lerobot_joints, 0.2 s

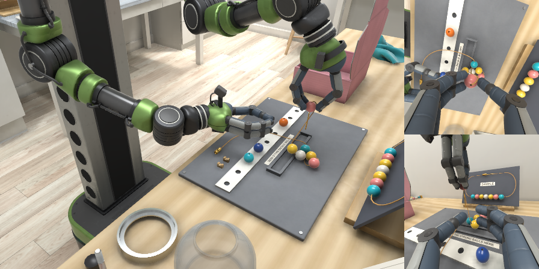R joints -13 -9 85 102 -51 -18, 556 0 86, 92 38 0, 38 -92 0, 15, tips 0 -17 146, 12 15 146, -12 15 147. L joints -20 25 90 -19 -80 -152, 636 54 141, 0 -1 -100, 98 18 0, 16, tips 0 18 145, 12 -15 147, -12 -16 147. Torso joints 648. Base. Camera 824 -615 523, -49 65 -59, 80 60 0
{"right_j1.pos": -13.4, "right_j2.pos": -8.9, "right_j3.pos": 85.2, "right_j4.pos": 101.7, "right_j5.pos": -50.5, "right_j6.pos": -18.2, "right_grip.pos": 12, "right_thumb_x.pos": 0.0, "right_thumb_y.pos": -16.5, "right_thumb_z.pos": 145.5, "right_index_x.pos": 11.5, "right_index_y.pos": 15.4, "right_index_z.pos": 146.3, "right_middle_x.pos": -11.5, "right_middle_y.pos": 15.1, "right_middle_z.pos": 146.6, "left_j1.pos": -20.2, "left_j2.pos": 24.6, "left_j3.pos": 90.5, "left_j4.pos": -19.2, "left_j5.pos": -79.7, "left_j6.pos": -151.8, "left_grip.pos": 13, "left_thumb_x.pos": 0.0, "left_thumb_y.pos": 17.7, "left_thumb_z.pos": 145.3, "left_index_x.pos": 11.5, "left_index_y.pos": -15.2, "left_index_z.pos": 146.5, "left_middle_x.pos": -11.5, "left_middle_y.pos": -16.0, "left_middle_z.pos": 146.5, "t1.pos": 647.9, "forward.pos": 0.0, "left.pos": 0.0, "turn_left.pos": 0.0}

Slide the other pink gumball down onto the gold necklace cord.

{"right_j1.pos": -20.2, "right_j2.pos": -3.4, "right_j3.pos": 80.2, "right_j4.pos": 105.0, "right_j5.pos": -41.9, "right_j6.pos": -20.0, "right_grip.pos": 12, "right_thumb_x.pos": 0.0, "right_thumb_y.pos": -16.9, "right_thumb_z.pos": 145.0, "right_index_x.pos": 11.5, "right_index_y.pos": 14.9, "right_index_z.pos": 146.6, "right_middle_x.pos": -11.5, "right_middle_y.pos": 15.2, "right_middle_z.pos": 146.5, "left_j1.pos": -19.1, "left_j2.pos": 24.9, "left_j3.pos": 90.1, "left_j4.pos": -19.3, "left_j5.pos": -79.9, "left_j6.pos": -151.5, "left_grip.pos": 1, "left_thumb_x.pos": 0.0, "left_thumb_y.pos": 13.3, "left_thumb_z.pos": 144.1, "left_index_x.pos": 11.5, "left_index_y.pos": -10.9, "left_index_z.pos": 145.7, "left_middle_x.pos": -11.5, "left_middle_y.pos": -12.3, "left_middle_z.pos": 145.5, "t1.pos": 647.9, "forward.pos": -0.1, "left.pos": 0.0, "turn_left.pos": 0.0}
